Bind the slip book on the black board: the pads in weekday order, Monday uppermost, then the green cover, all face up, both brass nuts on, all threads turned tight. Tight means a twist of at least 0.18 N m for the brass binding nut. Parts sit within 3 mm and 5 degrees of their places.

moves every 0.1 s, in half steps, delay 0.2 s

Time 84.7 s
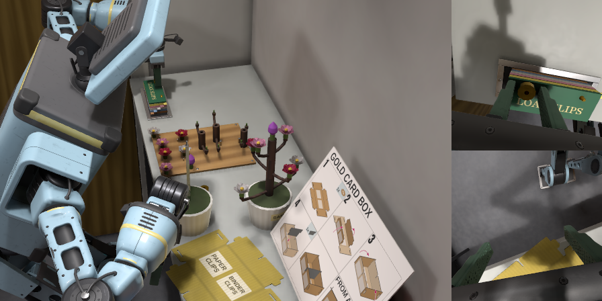C537 R458780508480598499494500600110e436738440 L440783725500600500520500402036e364715718

L500500500500456500500
L500500500500418498500e498504500
L500500500500398498500
L500500500500394500500
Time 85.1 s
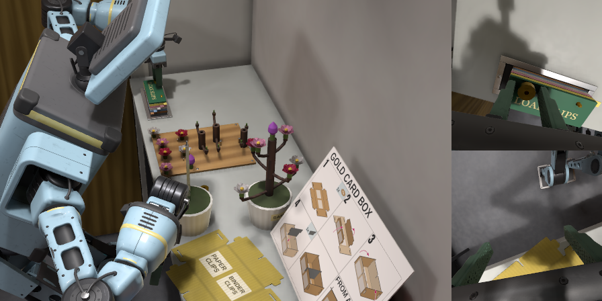C537 R458780508480598499494500600110e436738440 L440783725500600500540500409036e364715718

L500500500498394500500
L500500500498394500500e500500500
L498500500500394500500
L500500498500394500500
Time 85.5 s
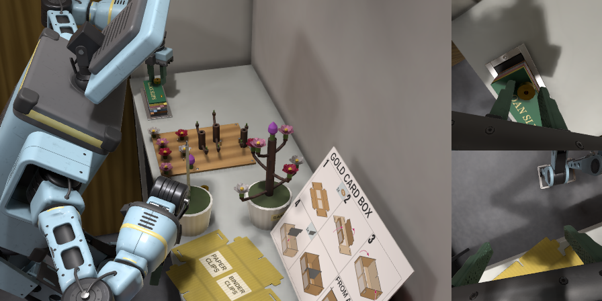C537 R458780508480598499494500600110e436738440 L440783725500600500593500463036e364714718

L500500500500394500500e500500500
L500500500500394500500
L500500500500394500500
L500500500498394500500e500498500
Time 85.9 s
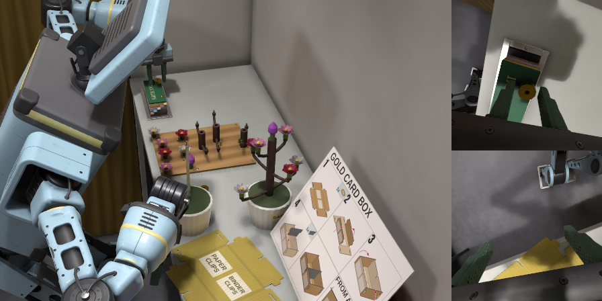C537 R458780508480598499494500600110e436738440 L440783725500600500592500540036e364714718

L500500500498394500500
L500500500500394500500
L500500500500394500500e500500500
L500500498500394500500
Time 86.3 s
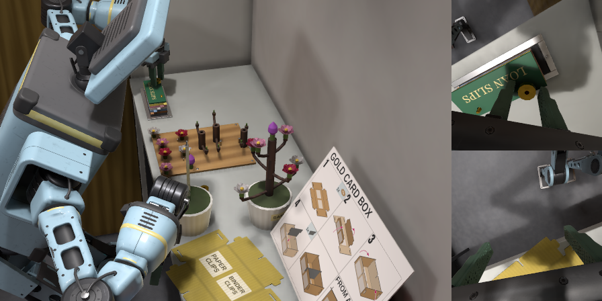C537 R458780508480598499494500600110e436738440 L440783725500600500537500593036e364713718

L500500500500394500500
L500500500500394500500e500496500
L500500500500392498500
L500500500498394498500
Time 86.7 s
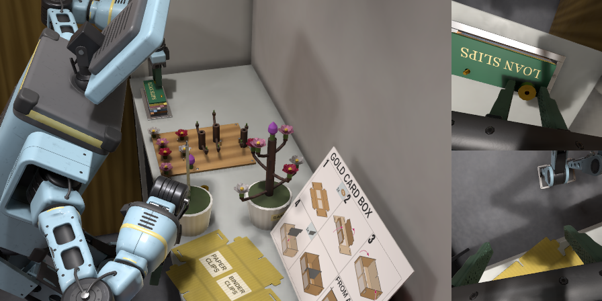C537 R458780508480598499494500600110e436738440 L440783725499600500461499592036e364712718

L500500500498394500500e500498500
L500500500500394500500
L502500500500394500500
L500500500500394500500e500498500
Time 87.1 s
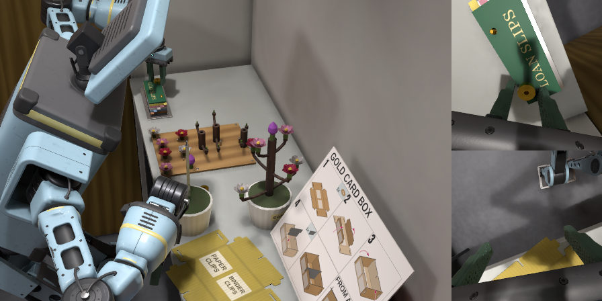C537 R458780508480598499494500600110e436738440 L440783724500600500404500528036e364711718

L500500500500394500500
L500500500500394498500
L500500500500394498500e498496498
L500500500498400500500
